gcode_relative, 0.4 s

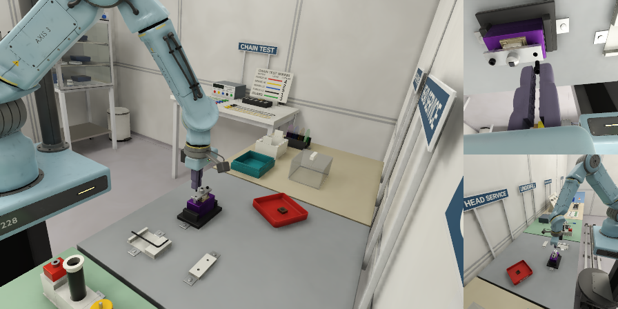R 433 292 122, 1 0 -100, 7 -100 0, 6. Camera 824 -240 498, -44 81 -39, 85 51 10

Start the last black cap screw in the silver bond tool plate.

G91 G1 X-2.0 Y1.5 Z-6.6 A0.1 B0.4 C2.2 S0.0
